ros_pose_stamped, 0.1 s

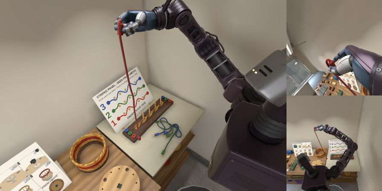R 446 -28 756, -3 99 -10, 99 5 13, 4, tips 12 28 104, 13 52 105, 6 38 53, -9 36 48, -18 35 44. Base. Camera 155 301 908, 43 -59 -68, -84 -53 -8
pose: {position: {x: 0.4460, y: -0.0278, z: 0.7556}, orientation: {x: -0.480, y: -0.566, z: -0.497, w: 0.450}}
gripper: {position: 0.0042}
thumb: {thumb_x: 0.0123, thumb_y: 0.0282, thumb_z: 0.1041}
index: {index_x: 0.0128, index_y: 0.0523, index_z: 0.1052}
middle: {middle_x: 0.0057, middle_y: 0.0378, middle_z: 0.0535}
ring: {ring_x: -0.0088, ring_y: 0.0360, ring_z: 0.0479}
little: {little_x: -0.0179, little_y: 0.0351, little_z: 0.0436}
base: {forward: 0.0000, left: 0.0000, turn_left: 0.000}

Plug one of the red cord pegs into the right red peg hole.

pose: {position: {x: 0.4462, y: -0.0280, z: 0.7468}, orientation: {x: -0.480, y: -0.566, z: -0.497, w: 0.450}}
gripper: {position: 0.0000}
thumb: {thumb_x: 0.0136, thumb_y: 0.0362, thumb_z: 0.1016}
index: {index_x: 0.0138, index_y: 0.0449, index_z: 0.1031}
middle: {middle_x: 0.0056, middle_y: 0.0379, middle_z: 0.0537}
ring: {ring_x: -0.0089, ring_y: 0.0360, ring_z: 0.0478}
little: {little_x: -0.0179, little_y: 0.0343, little_z: 0.0433}
base: {forward: -0.0001, left: 0.0001, turn_left: 0.000}
